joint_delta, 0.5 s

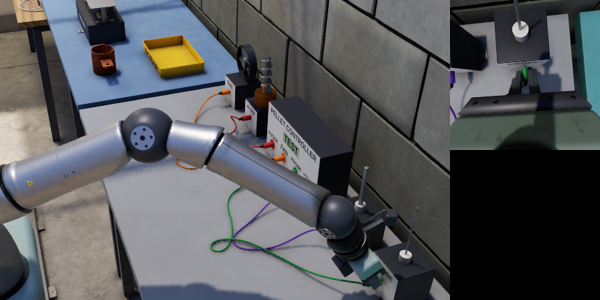R joints 11 61 -31 59 55 46 -54, 763 -292 55, 49 0 -87, 0 -100 0, 13. Torso joints 472. Base. Camera 184 -965 925, 30 78 -56, 93 -36 1

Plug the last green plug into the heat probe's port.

R507518505464503503513487 B500500500
